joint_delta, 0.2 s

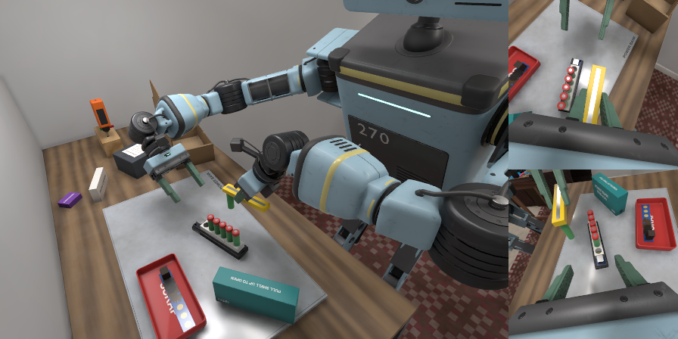R joints 91 46 -62 63 -62 93 -92, 556 -286 124, -21 70 -68, 96 29 0, 76. L joints 111 8 -92 96 -105 54 18, 465 -151 151, 16 -55 -82, -96 -28 0, 24. Torso joints 425. Base. Camera 736 298 591, -46 -68 -57, -81 58 -3

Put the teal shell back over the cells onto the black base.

R508504498486490511488500 L485463489405523472436490 B500500500
